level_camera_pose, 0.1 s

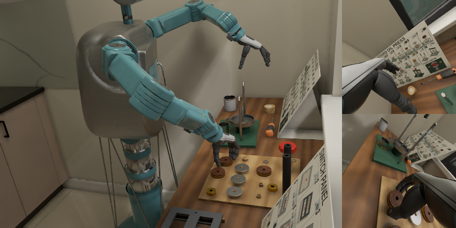R 121 655 1073, 0 100 0, 80 0 60, 55, tips 15 12 124, 24 82 125, 7 82 125. L 315 417 1443, 0 100 0, -100 0 3, 96, tips 15 12 123, 24 -105 124, 6 -106 125. Base. Camera 680, -5 39 92, 99 12 0
R530664518500600500580500560055t500500500i500500500m500500500 L579604611500600500400500503096t500500500i500500500m500500500 B500500500

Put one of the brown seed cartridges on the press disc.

R530664518500600500580500560049t500505500i500495500m500495500
